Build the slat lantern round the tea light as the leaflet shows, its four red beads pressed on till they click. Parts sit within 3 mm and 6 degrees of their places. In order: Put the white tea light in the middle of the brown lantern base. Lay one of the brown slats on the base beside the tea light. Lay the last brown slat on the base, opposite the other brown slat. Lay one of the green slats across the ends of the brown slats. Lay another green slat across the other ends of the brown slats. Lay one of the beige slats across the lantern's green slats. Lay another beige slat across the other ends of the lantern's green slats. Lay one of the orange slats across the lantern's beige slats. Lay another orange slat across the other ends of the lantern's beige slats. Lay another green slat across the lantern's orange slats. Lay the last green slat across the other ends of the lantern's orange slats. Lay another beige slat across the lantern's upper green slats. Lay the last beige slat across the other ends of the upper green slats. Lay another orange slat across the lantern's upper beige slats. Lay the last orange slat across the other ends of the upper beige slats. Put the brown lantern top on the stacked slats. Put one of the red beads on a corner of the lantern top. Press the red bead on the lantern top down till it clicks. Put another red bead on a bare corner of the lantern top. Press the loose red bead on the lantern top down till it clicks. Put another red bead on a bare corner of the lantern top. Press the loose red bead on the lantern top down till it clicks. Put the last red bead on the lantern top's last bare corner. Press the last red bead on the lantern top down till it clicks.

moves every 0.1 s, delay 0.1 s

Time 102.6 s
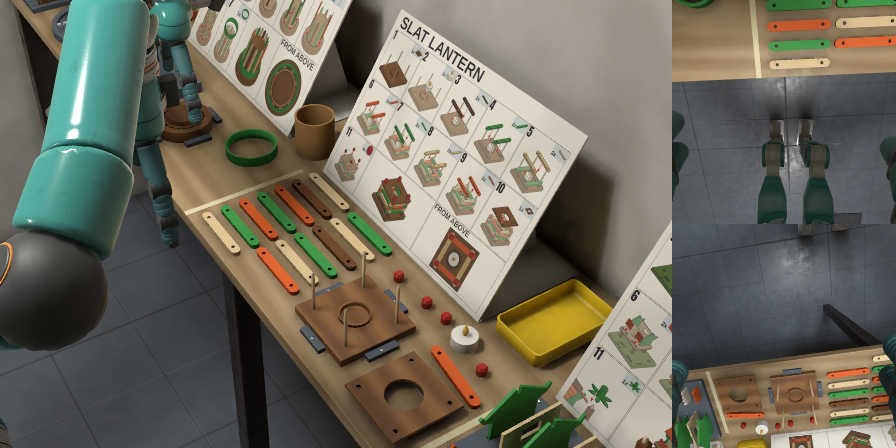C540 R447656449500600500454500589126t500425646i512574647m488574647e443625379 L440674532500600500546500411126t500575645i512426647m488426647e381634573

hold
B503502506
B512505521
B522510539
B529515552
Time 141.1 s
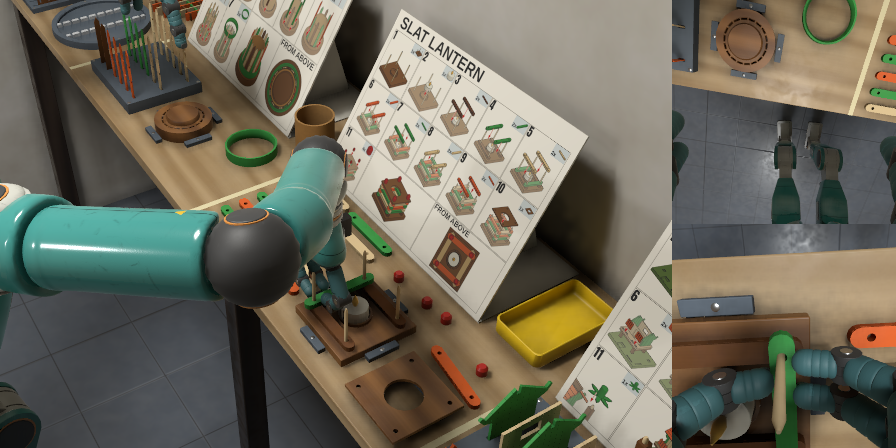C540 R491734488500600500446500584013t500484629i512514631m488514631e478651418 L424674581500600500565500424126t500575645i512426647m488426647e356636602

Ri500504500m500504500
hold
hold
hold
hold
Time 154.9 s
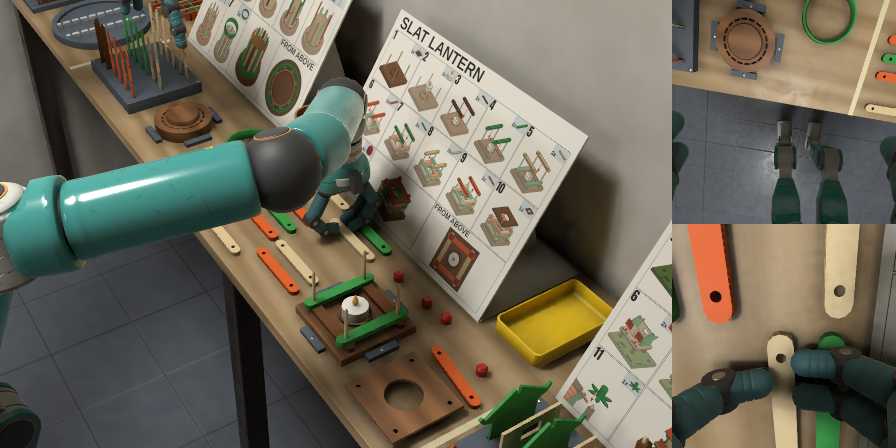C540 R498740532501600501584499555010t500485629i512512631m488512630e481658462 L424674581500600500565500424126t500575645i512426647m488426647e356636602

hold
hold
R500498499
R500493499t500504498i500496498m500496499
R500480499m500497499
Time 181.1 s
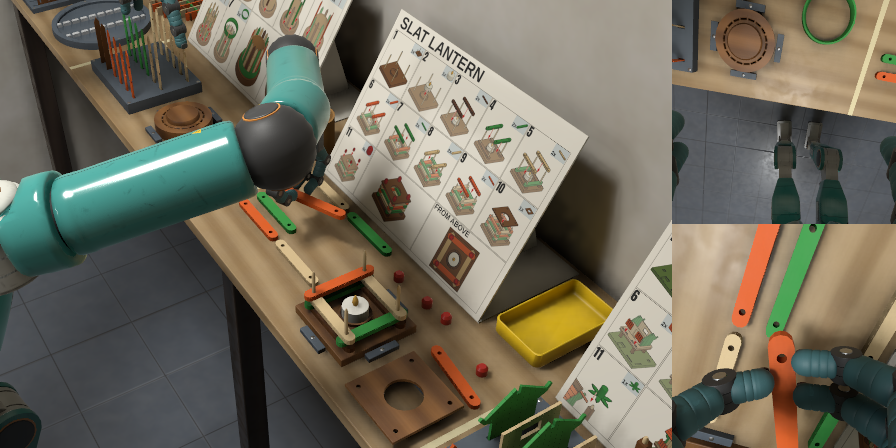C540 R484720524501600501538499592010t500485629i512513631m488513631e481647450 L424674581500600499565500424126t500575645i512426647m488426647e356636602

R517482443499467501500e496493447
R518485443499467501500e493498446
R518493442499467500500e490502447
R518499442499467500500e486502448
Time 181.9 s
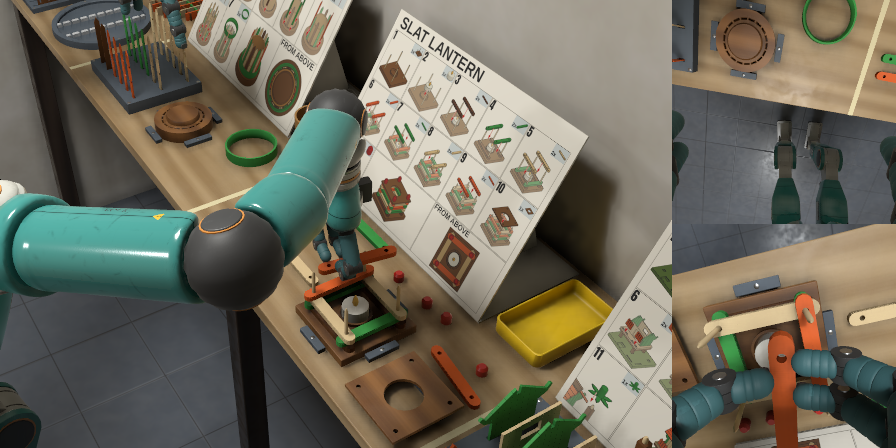C540 R499714477500600501450499587010t500485629i512513631m488513631e472647407 L424674581500600500565500424126t500575645i512426647m488426647e356636602

R504501489499493500500
hold
hold
hold
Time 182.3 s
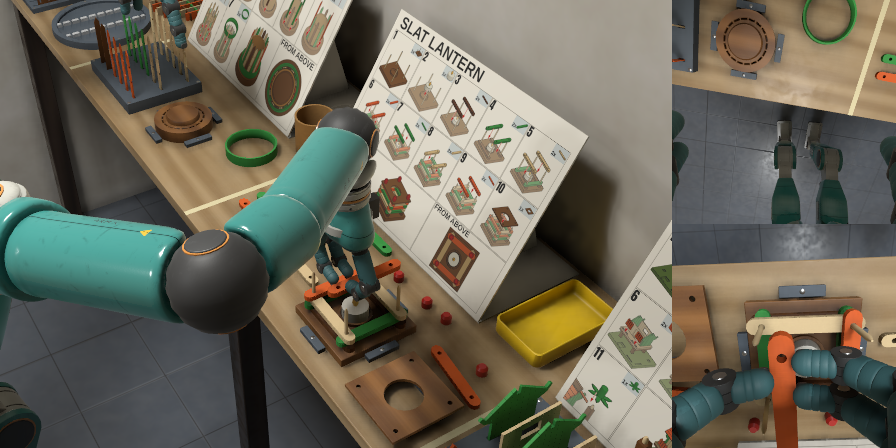C540 R500715474500600500445500584010t500485629i512513631m488513631e471648405 L424674581500600500565500424126t500575645i512426647m488426647e356636602

R505503492500501500500
R509506486500502500500
R507508489
R503509496
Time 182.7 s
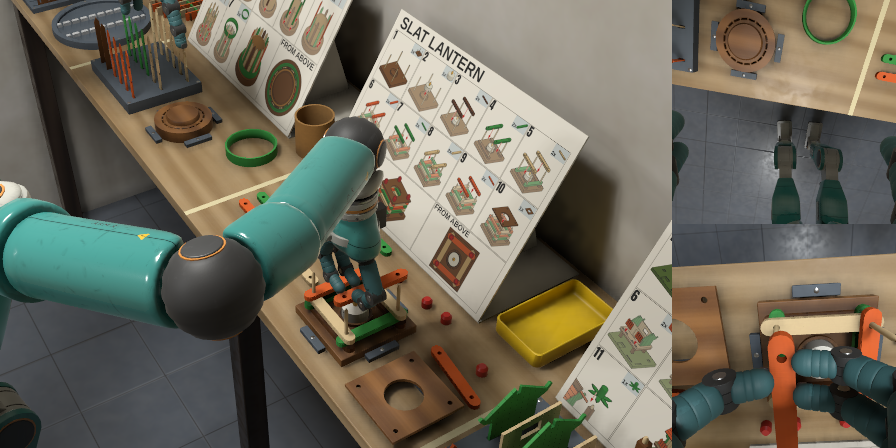C540 R503717470500600500447500584010t500485629i512513631m488513631e470648403 L424674581500600500565500424126t500575645i512426647m488426647e356636602

R501509500
R500510501
R499518500
R500525500
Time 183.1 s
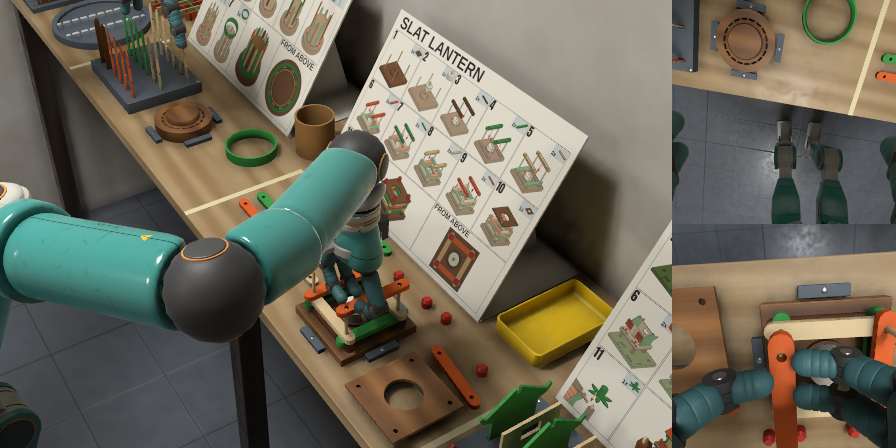C540 R503722470500600500447500584010t500485629i512513631m488513630e471649404 L424674581500600500565500424126t500575645i512426647m488426647e356636602

R500523500
R500516500
R500508500
hold
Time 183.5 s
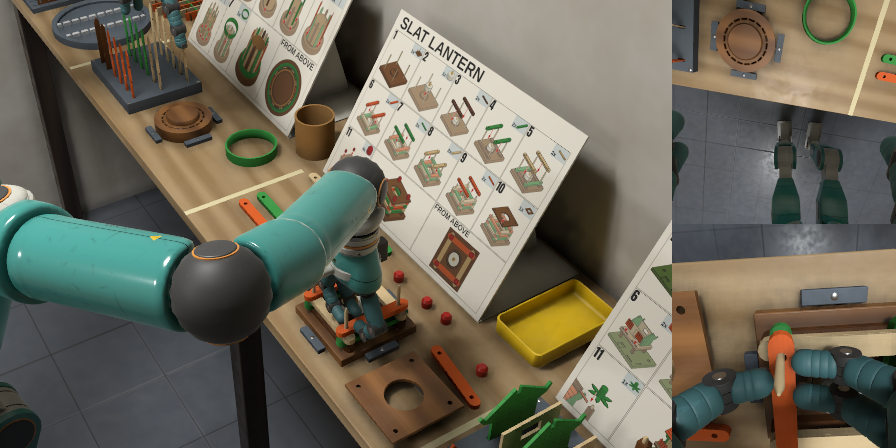C540 R503730470500600500446500584010t500485629i512513631m488513630e472651405 L424674581500600500565500424126t500575645i512426647m488426647e356636602

Rt500503498m500499500
hold
Rt500502499i500499500
Rt500501500
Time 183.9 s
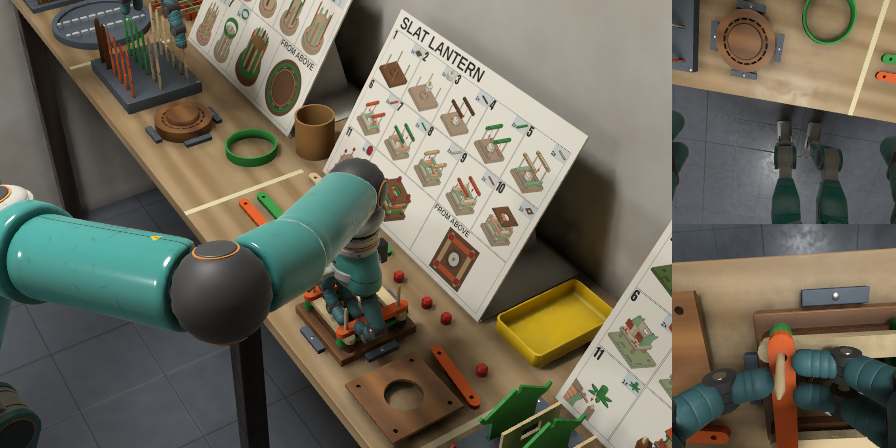C540 R503730470500600500446500584010t500485629i512513631m488513631e472651405 L424674581500600500565500424126t500575645i512426647m488426647e356636602

Rt500499500i500501500m500501500
Rt500497500i500502500m500502500
Rt500496500i500504500m500504500
Ri500505500m500504500
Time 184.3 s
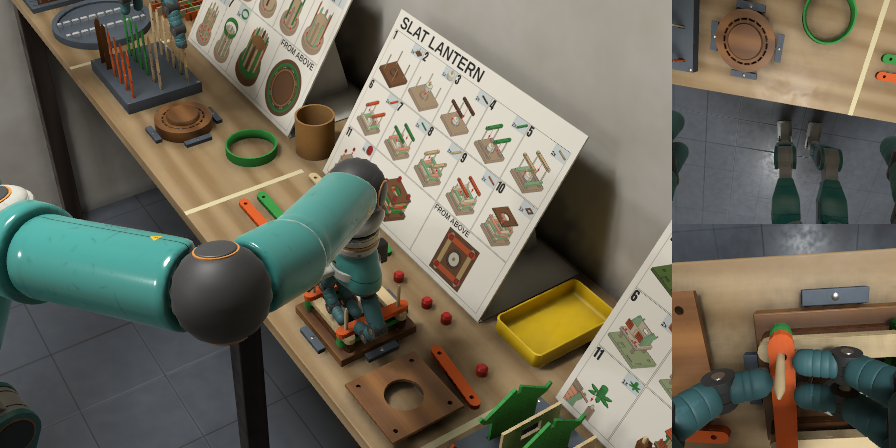C540 R503730470500600500446500584014t500483629i512514631m488514631e472651405 L424674581500600500565500424126t500575645i512426647m488426647e356636602

Ri500503500
hold
hold
hold
R500493500
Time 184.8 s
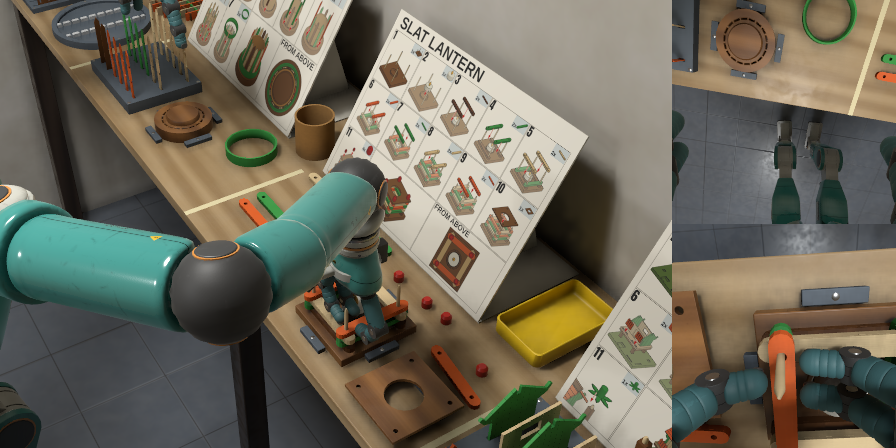C540 R503730470500600500446500584018t500481629i512517631m488517631e472651405 L424674581500600500565500424126t500575645i512426647m488426647e356636602

R500484500
R500471500
R498463503500502500500
R492468518500510500500
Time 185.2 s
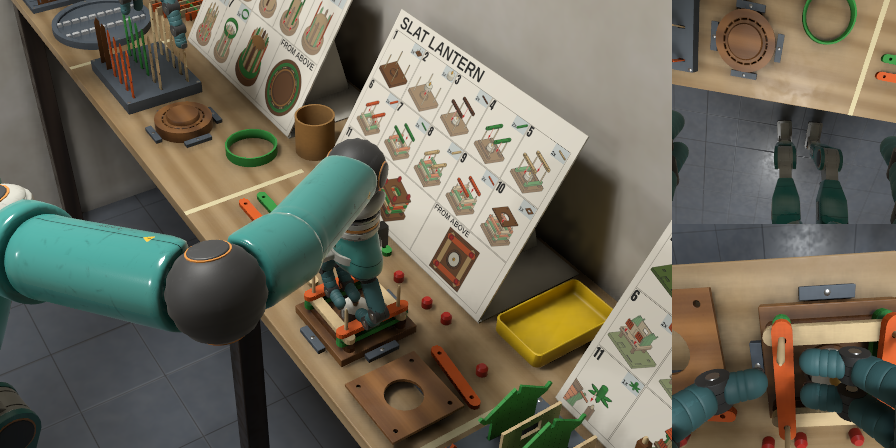C540 R502716472501600500449500586019t500481629i512517631m488517631e470649404 L424674581500600500565500424126t500575645i512426647m488426647e356636602

R484480536500519501500e511492523
R479492548500525500500e516492535
R477499554500529500500e517494541
R477502555500530500500e516495546
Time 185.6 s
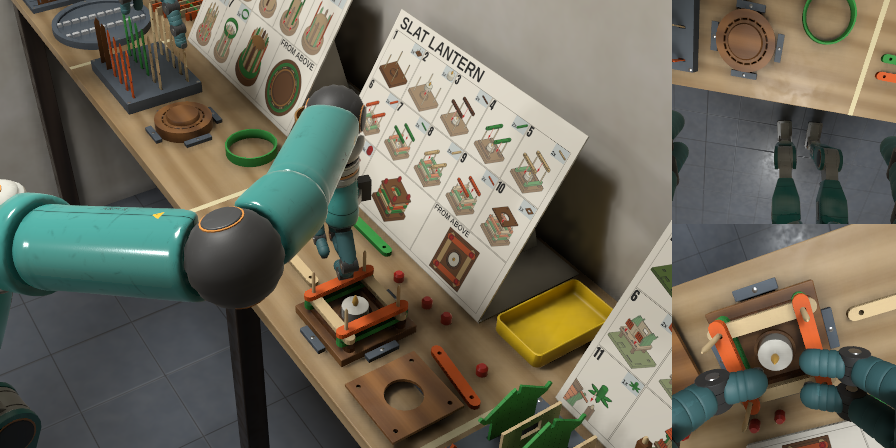C540 R493713493500600500486500599019t500481629i512517631m488517631e476646417 L424674581500600500565500424126t500575645i512426647m488426647e356636602

R477503554500530500500
R477507554500531500500
R477512554500531500500
R478517553501530500500e505503552
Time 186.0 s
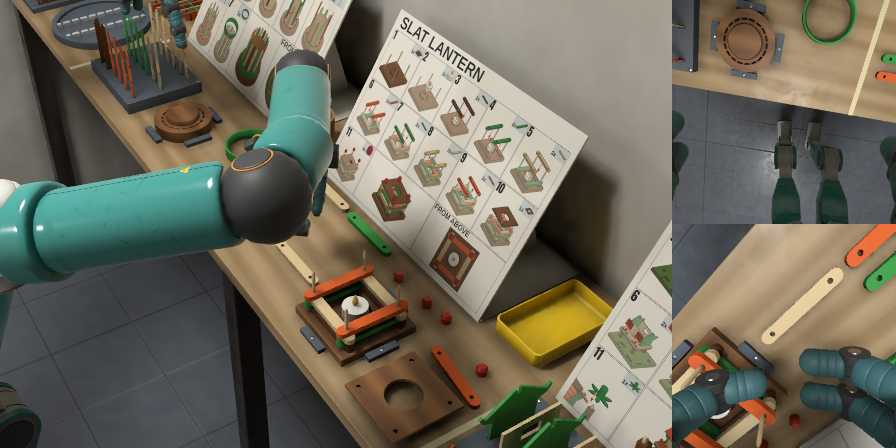C540 R483716514500600499525501597019t500481629i512517631m488517631e481646440 L424674581500600500565500424126t500575645i512426647m488426647e356636602

R479520551501530500500e501504553
R479522551501530500500e497505554
R478522550501530499500
R480520546501528499500
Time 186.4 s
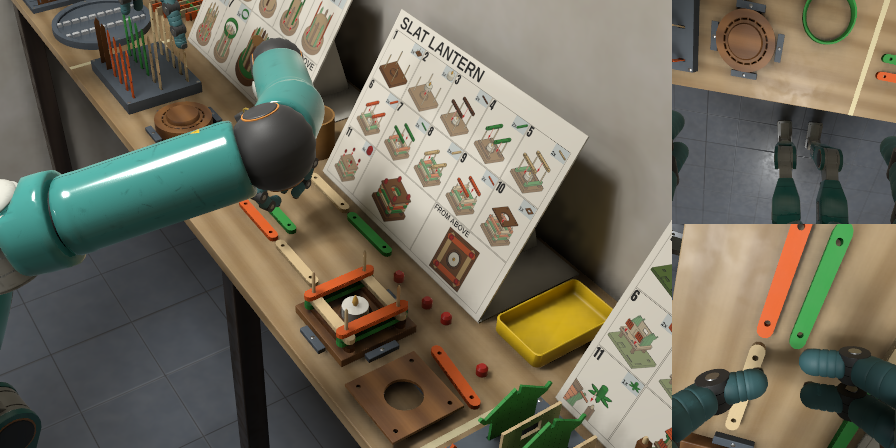C540 R473726536500600499565500576019t500481629i512517631m488517631e479648463 L424674581500600500565500424126t500575645i512426647m488426647e356636602

R483518541501524500500
R488513528501517500500
R493506515501509500500
R498502506501504500500
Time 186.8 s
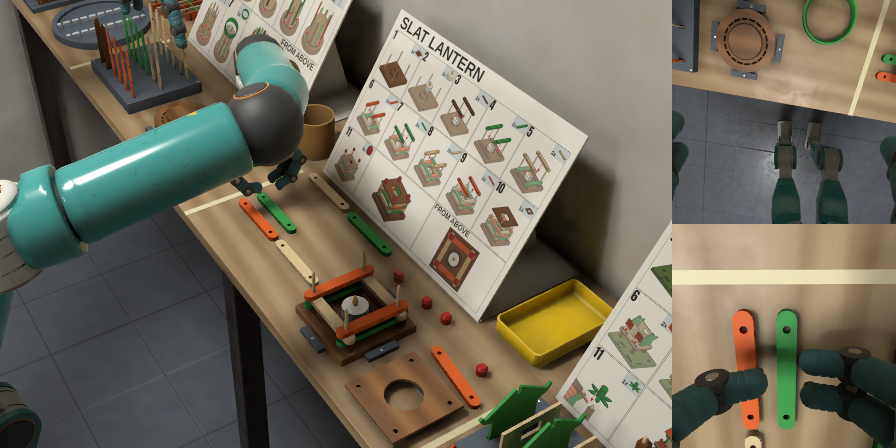C540 R467732549500600500583500556019t500481629i512517631m488517631e476652477 L424674582500600500565500424126t500575645i512426647m488426647e356636602

hold
hold
hold
R500511500
R500520500
